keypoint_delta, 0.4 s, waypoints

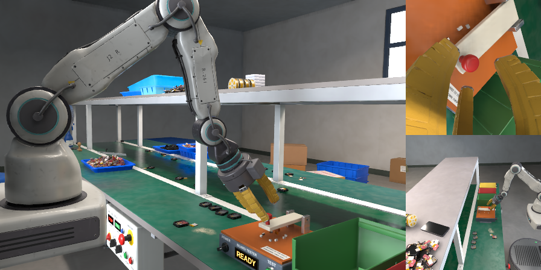R 154 246 778, 57 80 20, 76 -60 25, 47. Camera 377, 0 8 100, 100 -1 0

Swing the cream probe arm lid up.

R513520504506497501499502499
